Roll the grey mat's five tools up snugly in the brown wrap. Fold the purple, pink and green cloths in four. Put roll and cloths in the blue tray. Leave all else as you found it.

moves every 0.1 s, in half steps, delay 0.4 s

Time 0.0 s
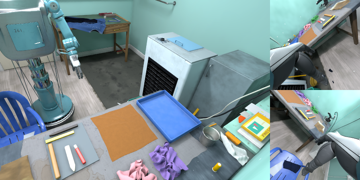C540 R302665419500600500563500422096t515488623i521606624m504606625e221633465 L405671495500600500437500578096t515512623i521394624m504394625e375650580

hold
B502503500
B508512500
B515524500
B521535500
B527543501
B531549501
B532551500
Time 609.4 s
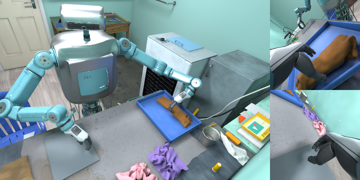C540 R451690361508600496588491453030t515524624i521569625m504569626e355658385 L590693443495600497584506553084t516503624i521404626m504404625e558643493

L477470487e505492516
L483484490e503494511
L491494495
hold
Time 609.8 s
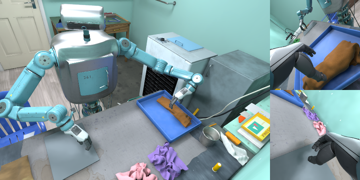C540 R451690361508600496588491453030t515524624i521569625m504569626e355658385 L589683442495600497584506553084t516503624i521404626m504404625e559642495

hold
R516492500496496500500t500498500i500502500m500502500 L492500489500492500500t499497500i500501500m500502500
R534484501492492498500t500497500i500503500m500503500 L482498474500484500500t499492500i500507500m500508500
R554478503490488497500i500503500 L474498460499476502500t500488500i500511500m500512500
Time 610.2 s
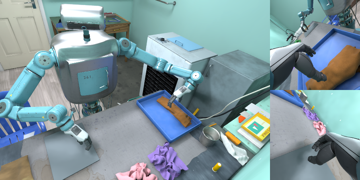C540 R451690361508600496588491453030t515524624i521569625m504569626e355658385 L585678439495600497584506553084t516503624i521404626m504404625e560641498

R565476502489486496500 L468498450499470502500t500488500i500511500m500512500
R575474501487486495500 L465498444500466500500t500488500i500511500m500512500
R581478502487484495500 L463498440500464500500t500489500i500511500m500512500
R584484501486484497500 L464498438497464501500t500490500i500511500m500505500
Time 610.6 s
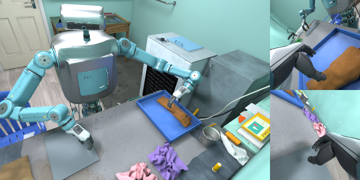C540 R453689361508600495589490455031t515524624i521570625m504570626e358659384 L584678438495600497582506556081t515501624i521405626m504405625e559642498

R585488500488486498500 L465498436497464501500t500498500i500505500m500505500
R582494500490488497500 L467500440499466502500t500498500i500503500
R580498501491488495500 L469502441499468502500i500503500m500502500
R578502500490490497500 L470506444497470501500t500493499i500506499m500503499
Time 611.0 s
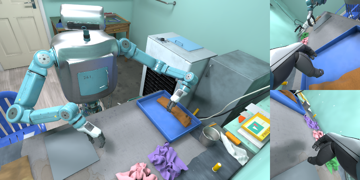C540 R470684361513598486593483467035t515522624i521572625m504572626e372661381 L576677425496600496565506576048t515485624i521421626m504423625e557646499

R578504500490490497500 L471508445498472499500t500499500i500501500m500501500
R577504502490490497500 L473510446498472499500t500499500i500498500m500499500
R576506499493492496500 L474510444497474501500t500502500m500499500
R576508499493492496500 L474512444497474501500t500501500m500499500
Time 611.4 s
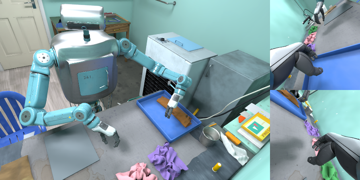C540 R487682361516597480595479477035t515522624i521572625m504572626e388662379 L569677412497600494544507589038t515481624i521428626m504428625e555650497

R576510499492492498500 L474514444500474500500
R573512500492492498500 L476516445500474500500
R571514501494492499500 L478516446497476501500
R562514500494494499500 L482514455497480501500
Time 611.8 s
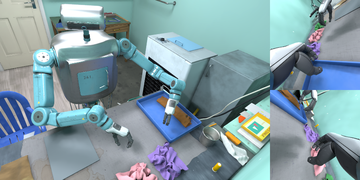C540 R504683360519595475596477485035t515522624i521572625m504572626e402661380 L563679400498600492525508596035t515478624i521428626m504428625e552653492

R548510500497496498500 L486510467498484499500
R528506500 L492506482
R509502500
L498500499500500500500
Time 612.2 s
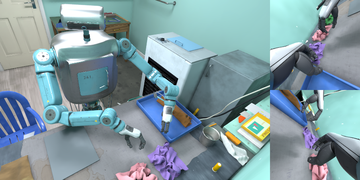C540 R520686360522593472597475492035t515522624i521572625m504572626e415658383 L558682389499600492507508599036t515479624i521428626m504428625e549656484

L500500500
R500500500t500498500i500502500m500502500 L501498503t500503500i500497500m500497500
R507498499498500503500 L505486516500496500500t500505500i500496500m500495500
R514494499497500505500 L507474532500492500500t500504500m500496500
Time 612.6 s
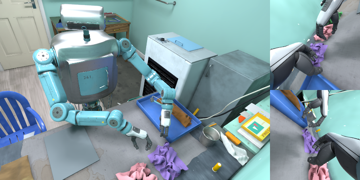C540 R527687360523593471597474494035t515522624i521572625m504572626e422656385 L556684384500600491500509600036t515479624i521428626m504428625e546658480

R519490499498500508500 L509464544500490500500
R519490499498500508500 L511460550500490500500
R521490500498498508500e528470500 L513460551500490500500
R521492500498498508500e527466497 L513460551502490501500
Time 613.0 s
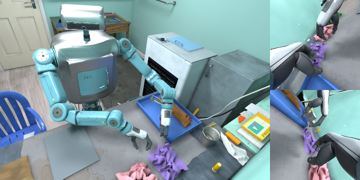C540 R527687360522593470597475494038t515520624i521574625m504574626e422656385 L556683385500600491499509600041t515481624i521425626m504425625e547658481

R519490499497500510500e530466501 L511460550502490501500
R519490499497500510500e530468503 L511458550500490500500
R522490498496498507500e531466506 L510458552500490500500
R522492498496498507500e530466508 L511460550502490501500
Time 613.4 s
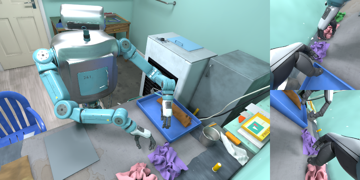C540 R531685360517594469598481495039t515520624i521574625m504574626e428651385 L558675395501600491491509599044t515483624i521424626m504423625e550656490

R517492498498500508500e526466510 L509464544502492501500
R513494501499500506500e523474508 L507472536500494500500
R507494499 L504482521500496500500
hold
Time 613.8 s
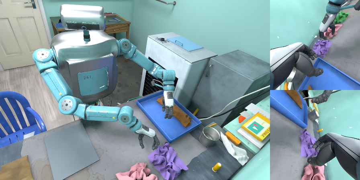C540 R535683359511594467599487496039t515520624i521574625m504574626e435643386 L561666406502600491484509598044t515483624i521424626m504423625e554653498

hold
R500500500
R502502501
R502514501e503520506 L501512498e504502505
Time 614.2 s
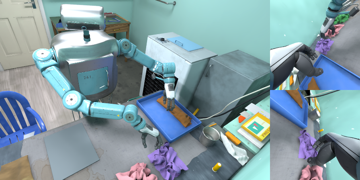C540 R538682359508594466600491497039t515520624i521574625m504574626e439638387 L562660413502600491479509597044t515483624i521424626m504423625e555650504

R500532500e505550507 L501530498e509516505
R501550498501500503500e505570507 L503546499e509530508
R501554498e504576505 L501554498501500503500e509538508
R501548498e502574501 L500550500e510536506
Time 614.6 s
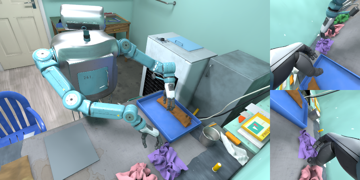C540 R538682359508594466600491497039t515520624i521574625m504574626e439638388 L562660413502600491479509597044t515483624i521424626m504423625e555649504

R500540500e501572498 L499542502500500500500e510534506
R500528500498500499500e502568497 L499528502e514530503
R499510502e502546501 L499510502498500499500e511514501
Re503518504 Le505502503
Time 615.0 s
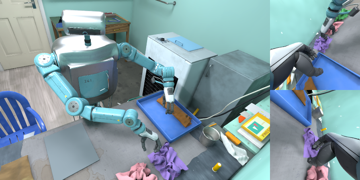C540 R538691359507594466600492497039t515520624i521574625m504574626e440651389 L563669413501600492479508597044t515483624i521424626m504423625e557655505

hold
hold
L501504498
hold
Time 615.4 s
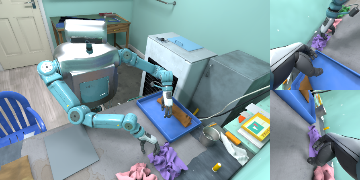C540 R538698359507594466600491497039t515520624i521574625m504574626e441664389 L563675413501600492479508597044t515483624i521424626m504423625e560661506

R502502501
R505502498
R507504495e503490495
R507504495e502486492
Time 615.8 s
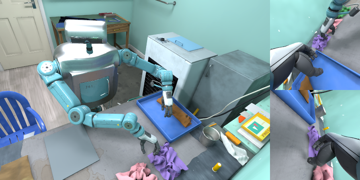C540 R538697359507594466600491497039t515520624i521574625m504574626e441664389 L563675413502600491479509597044t515483624i521424626m504423625e560660506

R507504495e503486495
R509504496501502498500e504488497
R508504498e504488497
R504502497
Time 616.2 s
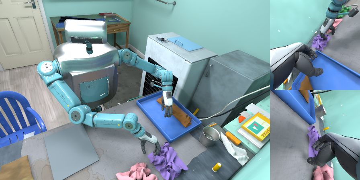C540 R538697359507594466600491497039t515520624i521574625m504574626e442663389 L563675413502600491479509597044t515483624i521424626m504423625e560660506

R501500498
hold
hold
hold
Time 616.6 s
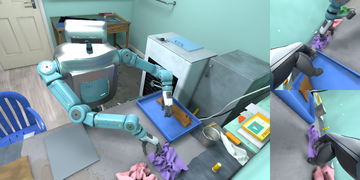C540 R540698358507594466599491496039t515520624i521574625m504574626e443660388 L563675413502600491479509597044t515483624i521424626m504423625e560660506

R498504499500494500500
R498508499500490500500
R498510499500488500500e492496489
R498508499500488500500e492492486
hold
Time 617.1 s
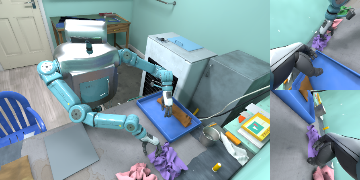C540 R540698358508594466599491496039t515520624i521574625m504574626e443660388 L563675413502600491479509597044t515483624i521424626m504423625e560660506

Rt501499500
hold
hold
R501506498501500498500t501502500i500499500m500499500
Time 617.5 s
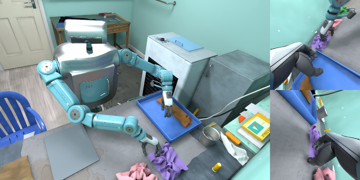C540 R540699358510594466599491504039t515520624i521574625m504574626e441659386 L563675413502600491479509597044t515483624i521424626m504423625e560660506

R503508499499500497500t501506499i500496499m500497499e497498496
R504508500499500497500t501512498i500493499m500496499e498496495
R507508499500500496500t502512498i500494499m500496499e498496495
R507506499t502513498i500492499m500495499e499498497
R507504499500500496500t502508499i500495500e499498497
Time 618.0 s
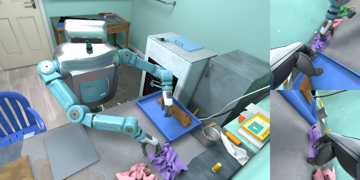C540 R540699358511594467599490505039t515520624i521574625m504574626e441659386 L562675413502600491479509597044t515483624i521424626m504423625e560660506

R506502501t502509498i500493499m500495499e501496498
R507502499502500497500t501508498i500494498m500495499e503492499
R507500499501500498500t501507499i500494499m500495500e504490500
R508498502t500505499e507490499
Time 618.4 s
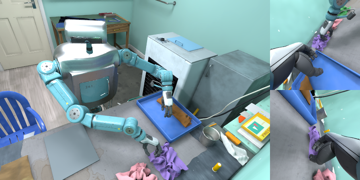C540 R541700357513593466599488505021t515532622i521566624m504569624e441658385 L563675413502600491479509597044t515483624i521424626m504423625e560660506

Rt499490504i500506503m500502502e504492500
R502500501i500505503m500501502
Rt499497502i500501501m500500501
Rt501509498i500493498m500496499
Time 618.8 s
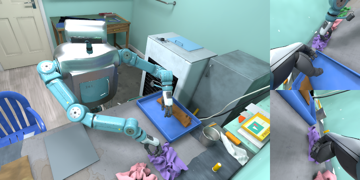C540 R543700358515593466599486505002t517542620i521558623m504562624e442656384 L563675413502600491479509597044t515483624i521424626m504423625e560660506

Rt501514495i499489496m500494497
Rt500494502i500501501m500499501
Rt499490503m500501501
hold
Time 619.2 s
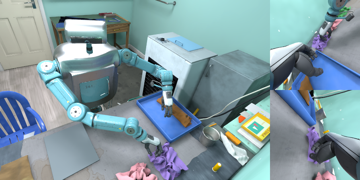C540 R544700358515593466599486505010t515537623i521561625m504562625e442655384 L563675414502600491479509597044t515483624i521424626m504423625e560660506

Rt500494501
Rt500491501i500504500m500503500
R498498499t501489501i500505500m500504500
R498496499499498502500t501490501e498490492
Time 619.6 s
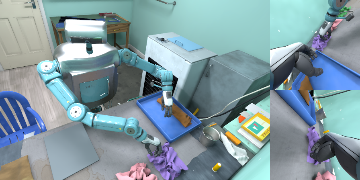C540 R544700358515593467599486505007t515537623i521559625m504560625e442655384 L563675413502600491479509597044t515483624i521424626m504423625e560660506

R495494502500488504500t501486501i500507500m500507501e501482487
R494494503501482507500i500506500m500507500
R492498502499488506500t500497500e497482489
R493502501t500503500
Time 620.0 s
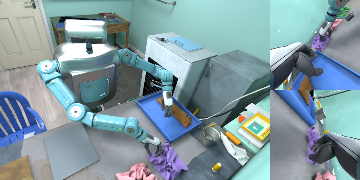C540 R543699358515593466599486505019t515530624i521563625m504563625e442655384 L563675413502600491479509597044t515483624i521424626m504423625e560660506

R496504500
R499504502e500494496
R502506501e500490496
R500506500e501492498
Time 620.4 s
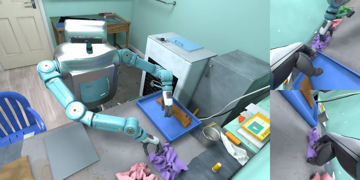C540 R542699358514593467599490514035t515519625i521569625m504570625e442652382 L563675413502600491479509597044t515483624i521424626m504423625e560660506

R500508500e501496498
Rt501501499e501496498
hold
hold
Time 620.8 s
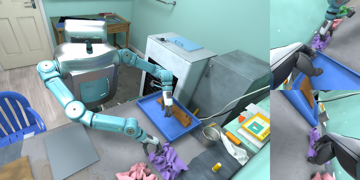C540 R542699358514593467599490514032t515523625i521570625m504570625e441650381 L562675413502600491479509597044t515483624i521424626m504423625e560660506

Rt502501500
hold
Rt501503500i500498500m500498500
R503506499501500498500t501504500i500496499m500499500
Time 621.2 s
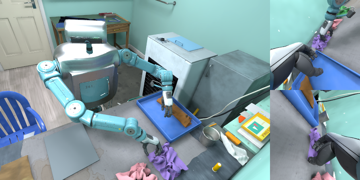C540 R542700358513593467599491514032t514523624i521570625m504570625e442649380 L562675413502600491479509597044t515483624i521424626m504423625e560660506

Rt502511498i500492498m500497499
R504506500502500497500t503518496i500488497m500495499e501496498
Rm500494499e499494497
R504504500500500496500t502511497i499493498m500495499
R504500500501500494500t501506498i499495499m500495499
R504500500t500504499
Rt498489505i501506504m500501502
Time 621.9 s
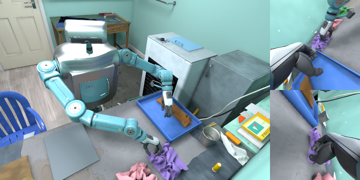C540 R542700358515593468598489514012t515536622i521559623m504566624e442648380 L563675413502600491479509597044t515483624i521424626m504423625e560660506

R502500501t499490504i501507503m500503502
Rt500500501i500500501m500499501
Rt501505499i500495498m500497499
hold
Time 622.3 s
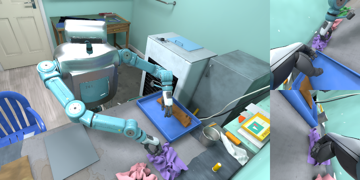C540 R543700358517593468598486514000t517542620i520555622m504561623e441649380 L563675413502600491479509597044t515483624i521424626m504423625e560660506

Rt500493502i500504501m500500501
Rt499490503i500506502
Rt499488503i500507502
Rt500490503i500502501
